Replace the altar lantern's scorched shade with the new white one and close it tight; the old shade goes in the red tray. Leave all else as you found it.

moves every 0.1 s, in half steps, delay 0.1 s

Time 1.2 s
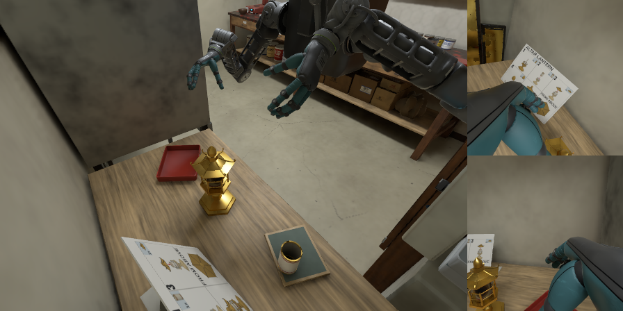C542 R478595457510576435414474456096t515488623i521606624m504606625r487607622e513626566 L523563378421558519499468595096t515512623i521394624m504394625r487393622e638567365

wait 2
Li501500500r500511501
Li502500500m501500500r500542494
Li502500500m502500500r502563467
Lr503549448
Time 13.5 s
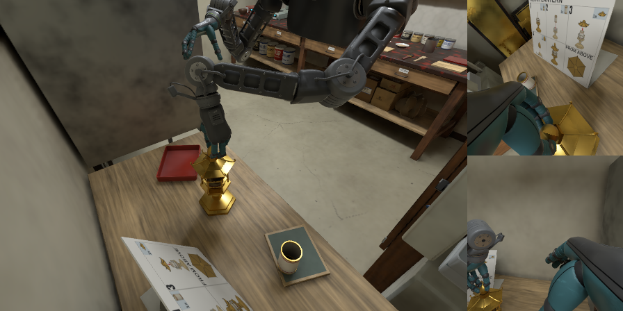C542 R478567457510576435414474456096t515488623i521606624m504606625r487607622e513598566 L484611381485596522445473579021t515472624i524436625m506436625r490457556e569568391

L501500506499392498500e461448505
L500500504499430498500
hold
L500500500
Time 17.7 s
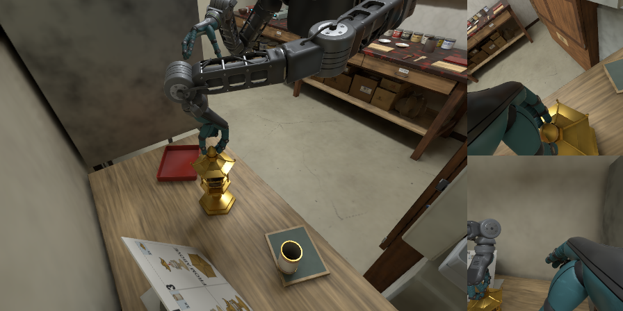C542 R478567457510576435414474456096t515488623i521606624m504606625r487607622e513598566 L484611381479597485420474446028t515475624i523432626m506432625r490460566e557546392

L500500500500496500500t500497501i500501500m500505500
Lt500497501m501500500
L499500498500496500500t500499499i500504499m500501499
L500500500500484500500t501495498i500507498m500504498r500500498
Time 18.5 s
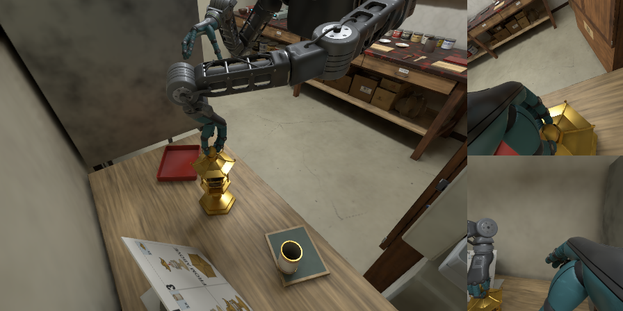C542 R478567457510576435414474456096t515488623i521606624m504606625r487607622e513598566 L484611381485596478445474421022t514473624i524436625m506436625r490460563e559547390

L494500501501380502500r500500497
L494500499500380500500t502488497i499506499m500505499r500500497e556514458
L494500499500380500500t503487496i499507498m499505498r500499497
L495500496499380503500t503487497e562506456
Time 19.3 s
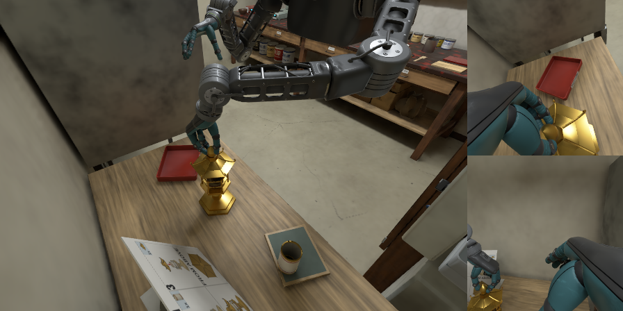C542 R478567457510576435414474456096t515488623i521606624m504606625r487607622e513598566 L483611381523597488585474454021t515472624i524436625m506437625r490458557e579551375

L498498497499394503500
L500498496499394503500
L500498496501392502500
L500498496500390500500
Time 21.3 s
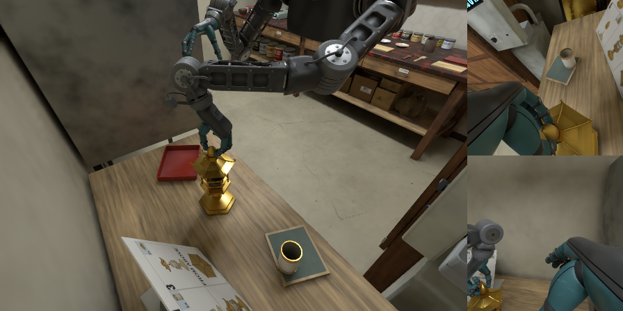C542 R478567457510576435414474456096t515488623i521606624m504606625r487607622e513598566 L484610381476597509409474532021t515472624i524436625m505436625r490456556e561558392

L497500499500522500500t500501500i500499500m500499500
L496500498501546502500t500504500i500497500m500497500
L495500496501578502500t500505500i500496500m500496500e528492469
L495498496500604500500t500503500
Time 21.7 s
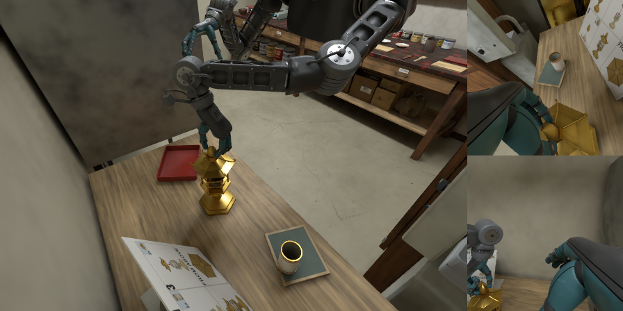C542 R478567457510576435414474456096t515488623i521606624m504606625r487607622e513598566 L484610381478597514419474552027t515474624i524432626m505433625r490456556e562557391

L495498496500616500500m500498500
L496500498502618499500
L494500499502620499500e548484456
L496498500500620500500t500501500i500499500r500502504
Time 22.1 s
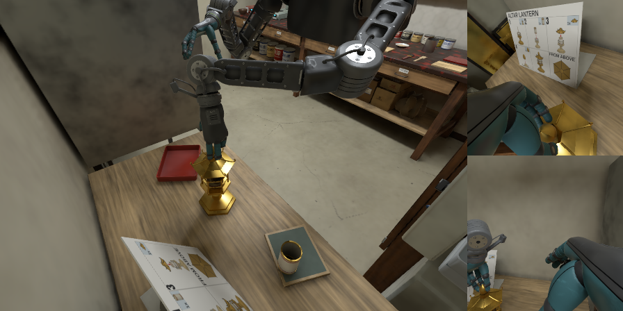C542 R478567457510576435414474456096t515488623i521606624m504606625r487607622e513598566 L483610381496597526483474595031t515476624i524430626m505430625r490456556e570555382

L496498500500620500500i499499499m501499500r500501505
L497500502502618499500r500501505e543486471
L497502502502618499500r500501505
L497500502503618501500r500501504
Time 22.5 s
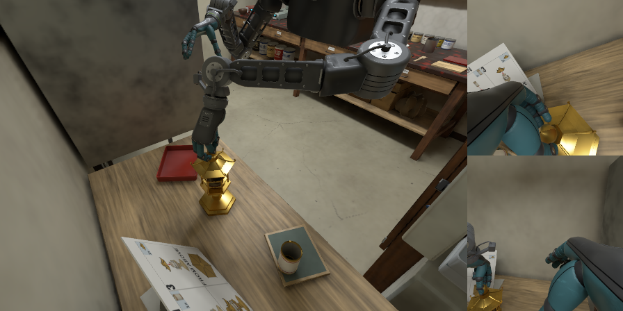C542 R478567457510576435414474456096t515488623i521606624m504606625r487607622e513598566 L483610381517597520561474575033t515477624i524429625m506429625r490458561e579552375

L499500503503616501500r500501504
L499500503502612499500e509486492
L499500503502608499500
L499500503502604499500
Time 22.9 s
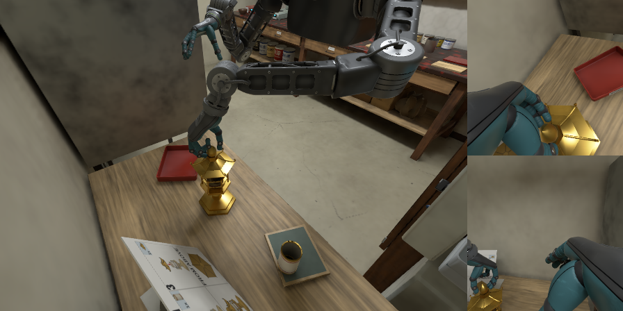C542 R478567457510576435414474456096t515488623i521606624m504606625r487607622e513598566 L484610381527596501596473506033t515477624i523429625m506429625r490459566e583551372

L501502506502604499500
L503502505502608499500
L502500503502612499500
L504500502502614499500e448492530
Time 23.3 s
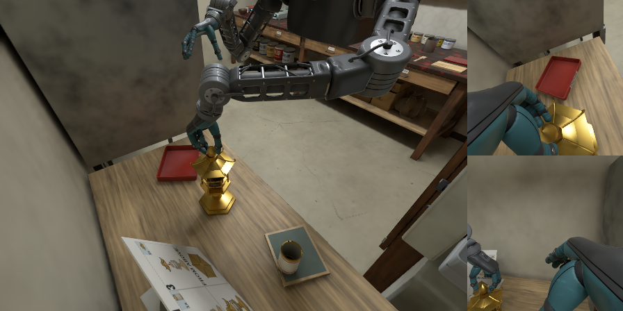C542 R478567457510576435414474456096t515488623i521606624m504606625r487607622e513598566 L484610381521596483574474438033t515477624i523429625m506429625r490459566e579551375

L504500502500618500500
L504500500500620500500
L506500501502620499500
L506500501502620499500e444476542
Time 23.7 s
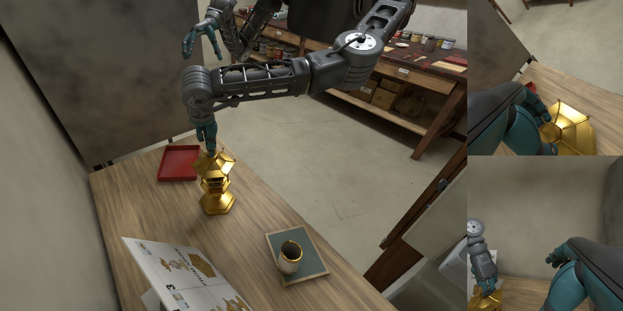C542 R478567457510576435414474456096t515488623i521606624m504606625r487607622e513598566 L484610381501597474503474403033t515477624i523429625m506429625r490459566e568550382

L503498498500620500500
L502498496499620498500
L503500498499602498500
L502500499499558498500
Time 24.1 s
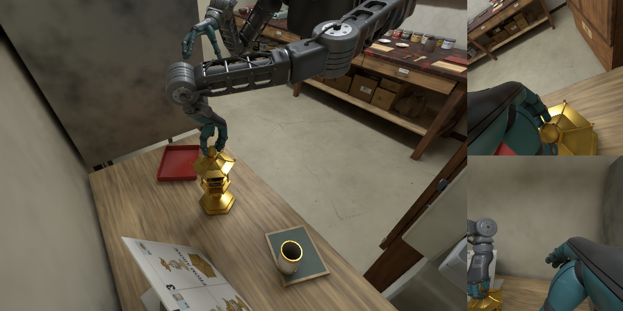C542 R478567457510576435414474456096t515488623i521606624m504606625r487607622e513598566 L484610381481597483429474434033t515477624i523429625m506429625r490459566e558546390

hold
hold
hold
Lt500496500i500504500m500505500
hold
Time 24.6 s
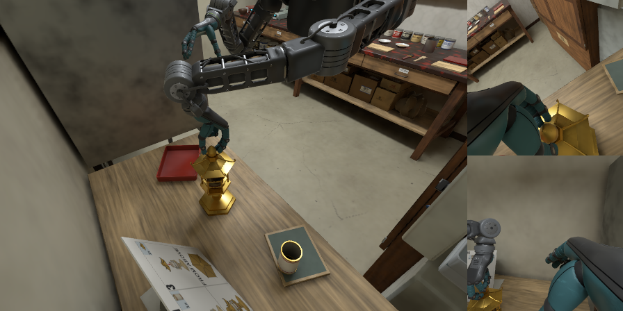C542 R478567457510576435414474456096t515488623i521606624m504606625r487607622e513598566 L484610381479597486420474446033t515477624i523429625m506429625r490459566e557545391

L500500500500498500500t500496500m500505500
Lt500497501i500504501m500505500
L500500500500498500500t500497500m500500499
L500500500500496500500t500501500i500502500m500499499
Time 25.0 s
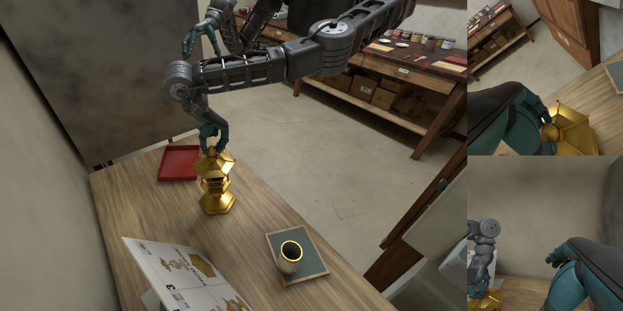C542 R478567457510576435414474456096t515488623i521606624m504606625r487607622e513598566 L484610381479597485420474445024t515473624i524433625m506434626r490459566e557545391

L500500500500484500500t500495499i500502499m500504499
L499500503500466500500t501490498i499504499m500506499r500500497
L498500504498432501500t501493498i500502499m500504499e518504484
L498502504498400501500t502493498i499503499m500504499r500500497
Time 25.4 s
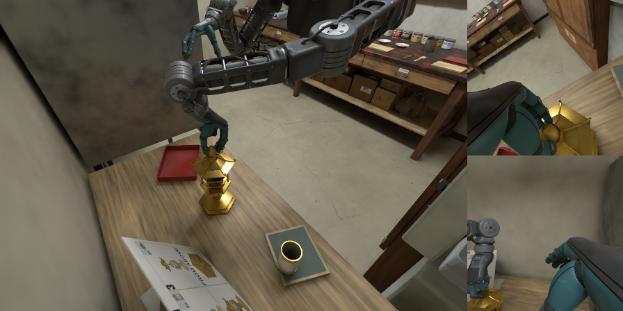C542 R478567457510576435414474456096t515488623i521606624m504606625r487607622e513598566 L484610381481597483427474436022t514472625i524435626m506435625r490459565e557546391

L495502503499384503500t501491498r500500497
L494500501499380503500t502490498i499503499m500504499e552512456
L494500499501378502500t502488497i500504499m500505498r500500497
L494500499501378502500t502487497i500505499r500499497
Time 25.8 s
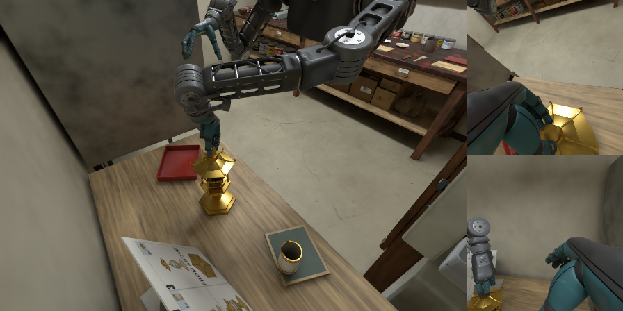C542 R478567457510576435414474456096t515488623i521606624m504606625r487607622e513598566 L483610381498596473493473404022t515473624i523435625m506436625r490459561e565548384

L494500499500382500500m500506498e556502461
L495500496498384501500r500499497
L495500496499388503500
L497500495499392503500r500499498
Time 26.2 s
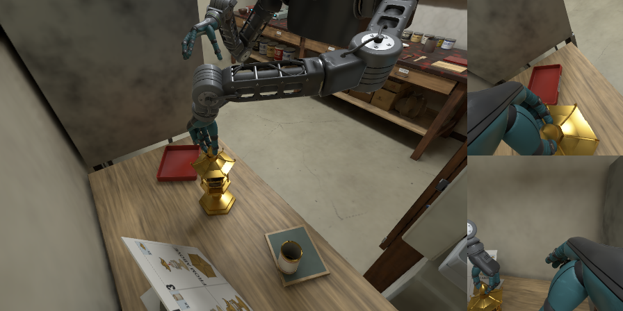C542 R478567457510576435414474456096t515488623i521606624m504606625r487607622e513598566 L483610381519596481568473431022t515472624i524435625m507436625r490458558e576549376

L498500497501394502500
L498498497500394500500
L498498497498394501500
L498498497498392501500
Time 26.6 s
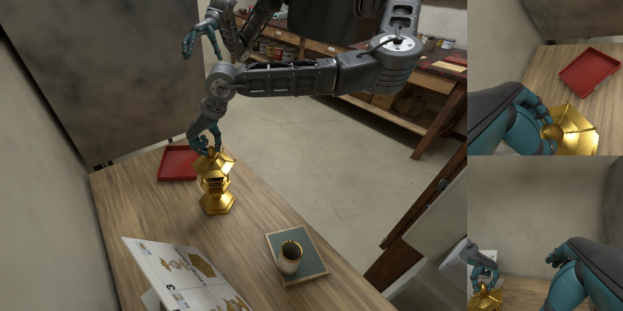C542 R478567457510576435414474456096t515488623i521606624m504606625r487607622e513598566 L483610381526596500596474498021t515472624i524435625m507436625r490457556e583549372

L500498496499390503500
L501498497501384502500e479502511
L501498497500380500500
L502498499500378500500
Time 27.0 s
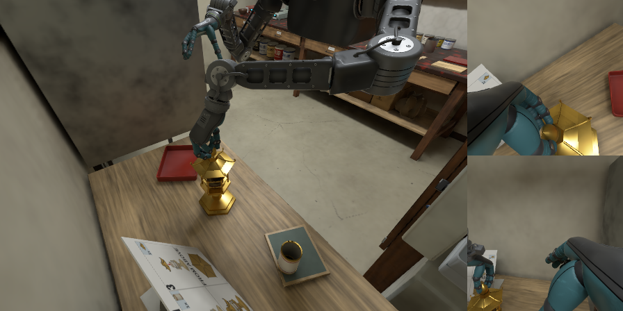C542 R478567457510576435414474456096t515488623i521606624m504606625r487607622e513598566 L484610381518597519570474567021t514472624i524436625m507436625r490457556e582549373

L502498499498378501500e455508530
L503498501499378498500t504486496
L503498501499378498500
L502498503500378500500e449514543
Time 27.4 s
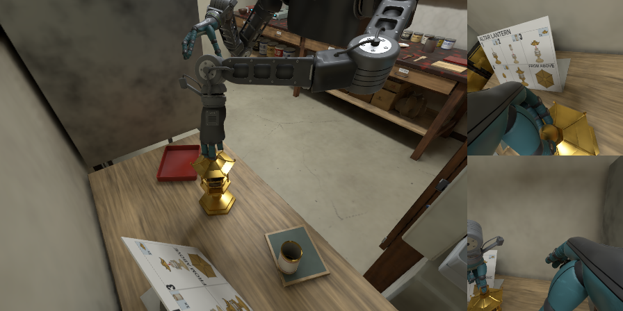C542 R478567457510576435414474456096t515488623i521606624m504606625r487607622e513598566 L484610381498596526494474596021t514472624i524436625m507436626r490457556e573551378

L502498503500378500500t505487497m499507497
L503500505502380499500
L503500505501390497500
L502500503501432497500
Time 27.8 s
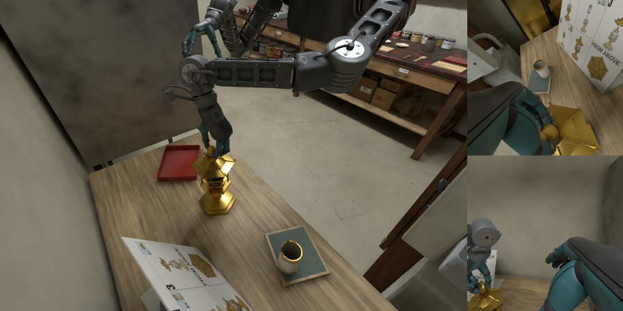C542 R478567457510576435414474456096t515488623i521606624m504606625r487607622e513598566 L484610381478596516423473558021t514472624i524435625m506435625r490457556e564554387

L501500502501474497500
L500500500
Lt503490498m500506498
L500500500500500500500t502494499i499503499m500504499
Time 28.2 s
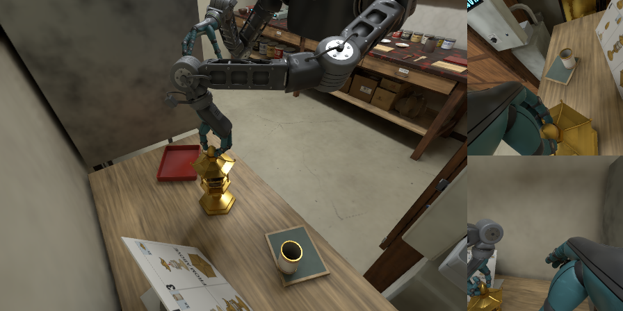C542 R478567457510576435414474456096t515488623i521606624m504606625r487607622e513598566 L484610381476597509409474532021t516471624i524435625m506436625r490457556e561555391

Lt500498500i500501500m500501500
L497500499500506500500t500501500i500499500m500499500
L497500499500524500500t500503500i500497500m500496500e504490491
L496500498500548500500t500505500i500495500m500494500
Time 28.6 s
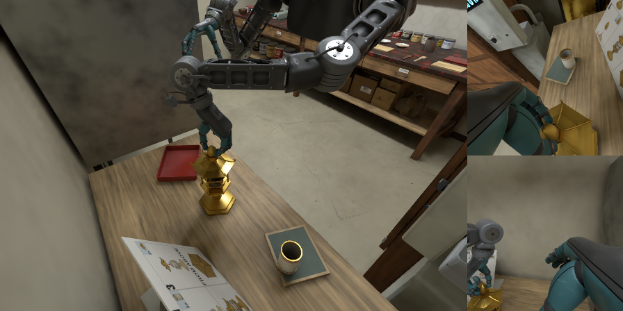C542 R478567457510576435414474456096t515488623i521606624m504606625r487607622e513598566 L484610381476597509409474533023t516473625i524434626m506435626r490457556e561555391

L495500496501582502500i500495500m500494500r500502505
L495498496503606501500i500498500r500501505
L496498498500616500500m500499500r500500506e543488456
L494498499500618500500r500501505
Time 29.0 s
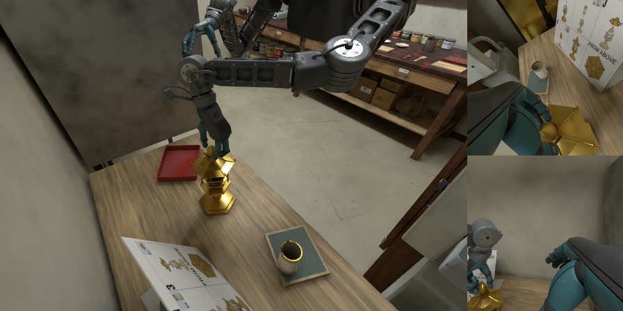C542 R478567457510576435414474456096t515488623i521606624m504606625r487607622e513598566 L483610381483596520439474575034t515477625i524428626m506428626r490459560e566553385

L496500500500620500500m501501500r500501505e549484458
L497500499500620500500r500501503
L497500499500620500500
L496500500502620499500e540488473
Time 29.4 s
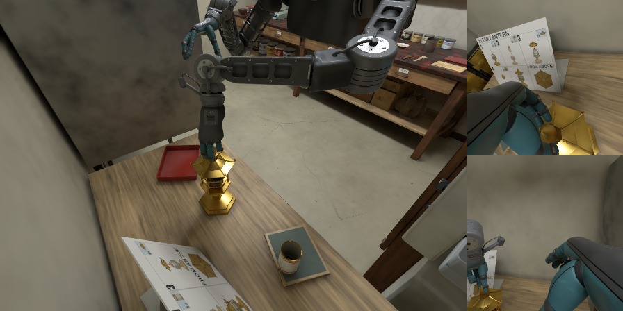C542 R478567457510576435414474456096t515488623i521606624m504606625r487607622e513598566 L483610381504597525517474595034t515478625i524429626m507429626r490460566e575550377

L497500502502620499500
L497500502502618499500
L498502504500612500500e517492489
L498500504500606500500
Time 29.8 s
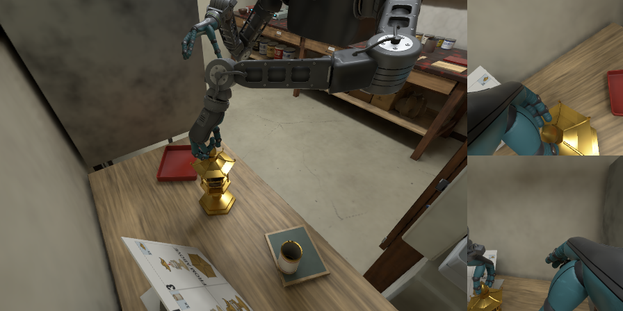C542 R478567457510576435414474456096t515488623i521606624m504606625r487607622e513598566 L484610381523596513583473550034t515478625i524429626m507429626r490460566e582549372

L499498503502604499500
L500502504502604499500e485500507
L502502503502604499500
L502500503502606499500
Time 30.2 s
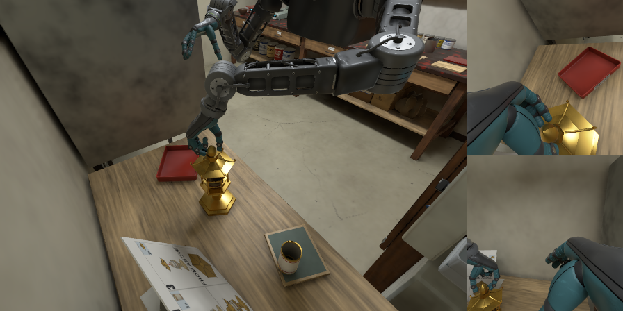C542 R478567457510576435414474456096t515488623i521606624m504606625r487607622e513598566 L484610381526596494594473479034t515478625i524429626m507429626r490460566e582548372

L504500502502610499500
L503500505502616499500
L504500502500620500500
L504500502500620500500
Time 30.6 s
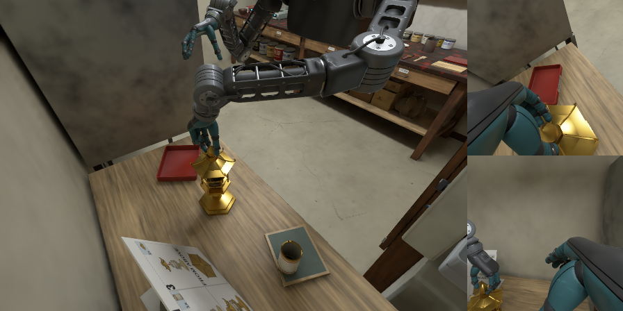C542 R478567457510576435414474456096t515488623i521606624m504606625r487607622e513598566 L484610381514597478552474419034t515478625i524429626m507429626r490460566e574549377

L506500501500620500500e441484542
L504500500501620497500
L503498498499620498500e448476542
L503500498499620498500
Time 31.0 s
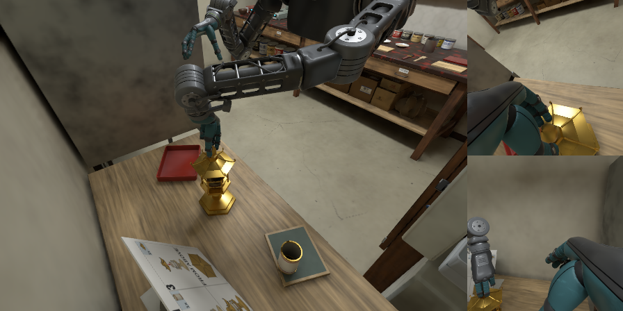C542 R478567457510576435414474456096t515488623i521606624m504606625r487607622e513598566 L484610381492597475472474407034t515478625i524429626m507429626r490460566e562547386

L504498495499602498500
L502500499499558498500
hold
L500500500500502500500
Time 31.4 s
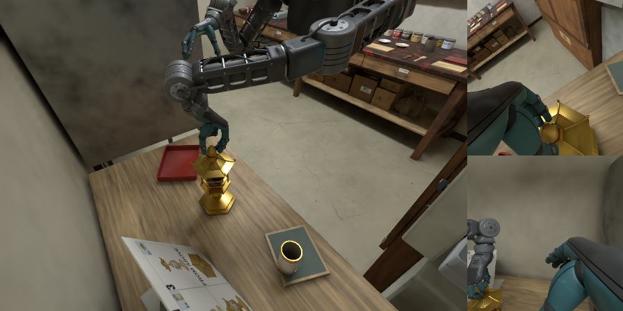C542 R478567457510576435414474456096t515488623i521606624m504606625r487607622e513598566 L484610381478597486420474445034t515478625i524429626m507429626r490460566e557544391

hold
hold
Lt500494500i500506500m500506500
L500502500500498500500
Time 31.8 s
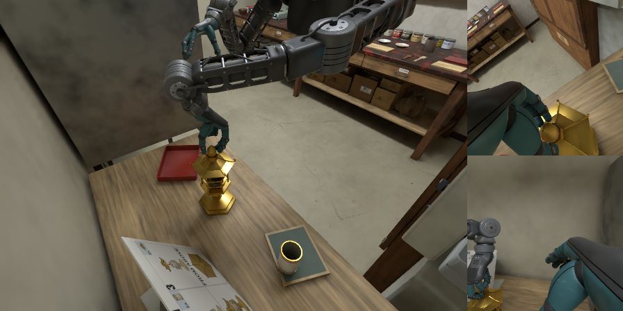C542 R478567457510576435414474456096t515488623i521606624m504606625r487607622e513598566 L484610381478597486420474446033t515477625i524429626m507429626r490460566e557544391

L500500500500496500500t500494500i500506500m500506500
L500500500500494500500t499495500i499501500m500501500
L500500500500484500500t500496499i499503499m499502499
L501500502500466500500t501492497i499505498m499505498r500500498
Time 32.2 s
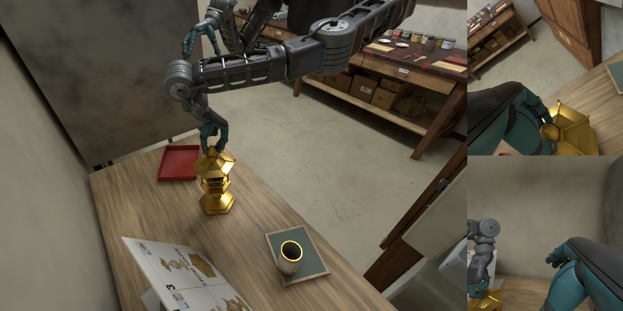C542 R478567457510576435414474456096t515488623i521606624m504606625r487607622e513598566 L484610381479597485422474443023t515472625i524434626m507434626r490460566e557544391

L499502503498432501500t502488496i499508498m500507497r500500497e515502483
L496500505498400501500t502486496m500506498r500500497
L495500503498384501500r500500497
L496500500501380502500r500500497
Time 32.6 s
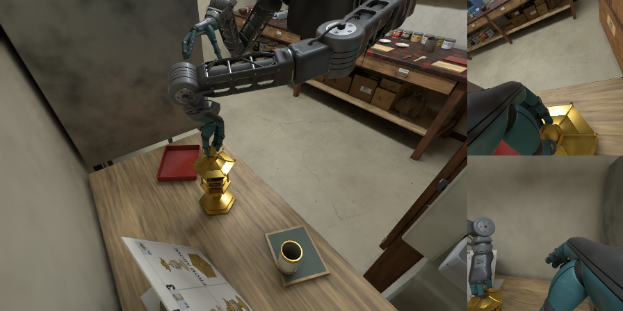C542 R478567457510576435414474456096t515488623i521606624m504606625r487607622e513598566 L484610381490596475463473411021t514472624i524436625m506436625r490460563e560545388

L494500499501378502500r500500497e557508452
L494500499499378503500t503486496r500499497
L493500497498380501500
L495500496499384503500r500499498e552494463
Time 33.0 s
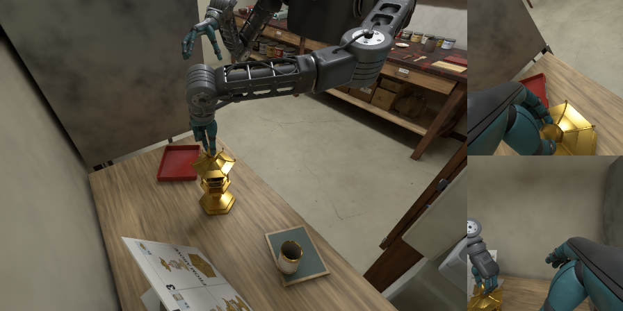C542 R478567457510576435414474456096t515488623i521606624m504606625r487607622e513598566 L483610381512596476544473414021t514472624i524436625m506436625r490459559e571547379

L495500496499388503500
L495498496499392503500r500499498
L495498496499396503500
L498498497501398502500
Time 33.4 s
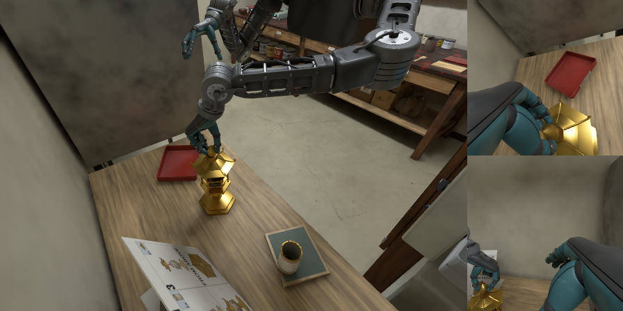C542 R478567457510576435414474456096t515488623i521606624m504606625r487607622e513598566 L483610381525596492592474471021t515472624i524436625m506436625r490458557e580546373

L498498497501398502500
L498498497500394500500
L498498497498390501500
L500498496498384501500
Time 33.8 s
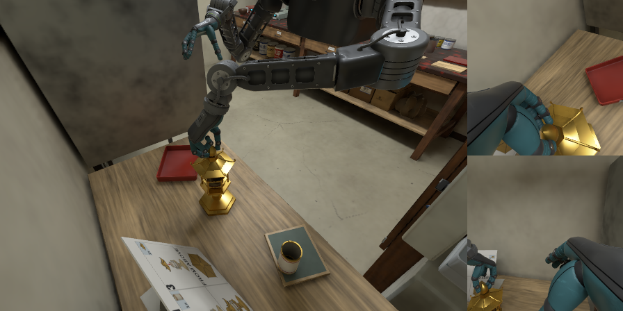C542 R478567457510576435414474456096t515488623i521606624m504606625r487607622e513598566 L484610381524596511587474541021t514472624i524436625m506436625r490458556e583545371

L501496497500380500500e468502517
L501496497500380500500
L502498499500380500500t505486496r500499500
L503498501500378500500e453510534
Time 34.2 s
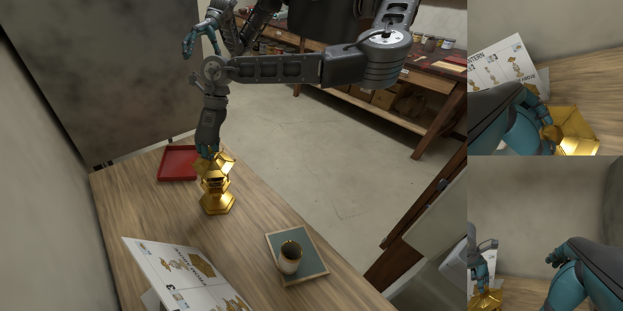C542 R478567457510576435414474456096t515488623i521606624m504606625r487607622e513598566 L484610381507596525528474592021t513472624i524436625m506436625r490458556e578546374

L503496501499378498500
L502498503499378498500
L502498503500378500500e454516543
L502498503500378500500
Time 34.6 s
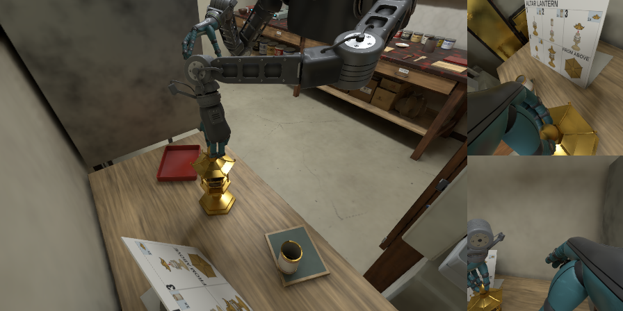C542 R478567457510576435414474456096t515488623i521606624m504606625r487607622e513598566 L484610381485596522447474581021t514471624i524436625m506435625r490457556e568549382

L501498506501386497500
L500498504501426497500
L501498502502470499500
L500498500
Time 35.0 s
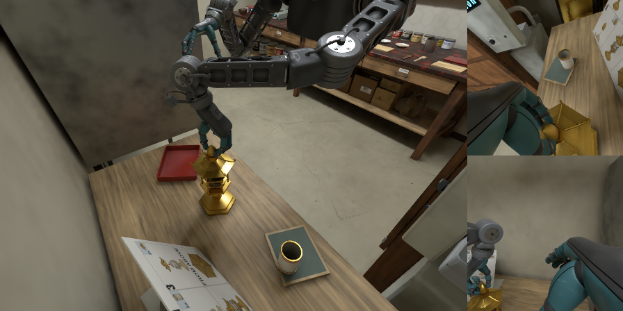C542 R478567457510576435414474456096t515488623i521606624m504606625r487607622e513598566 L484610381475597508409474533021t515471624i524435626m506435625r490457556e561552389

hold
Lt503490498i499506499m500504499
L497498499500502500500t501497499i500502499m500501499
L497500499500506500500t500501500i500499500m500499500
L497500499500522500500t500503500i500497500m500497500e505492492
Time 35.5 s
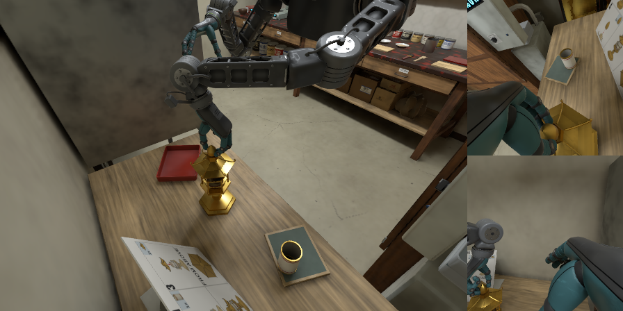C542 R478567457510576435414474456096t515488623i521606624m504606625r487607622e513598566 L484610381476597509409474532022t515472624i524435626m506435625r490457556e561552390

L496498498500544500500t500505500i500495500m500495500
L495498496501578502500
L495500496500604500500t500502500
L498500497500616500500e542484457
